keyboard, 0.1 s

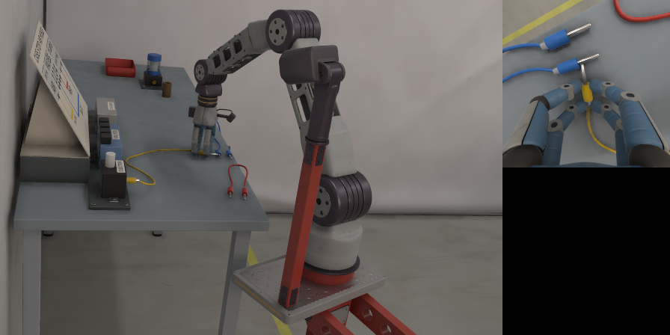R -54 731 1891, 1 100 0, -14 0 -99, 9, tips 19 -13 146, 18 12 146, -18 13 146, -18 -5 146. Base. Camera 1596, 5 38 93, 99 -13 0

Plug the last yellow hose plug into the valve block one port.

> a5 r7 x9
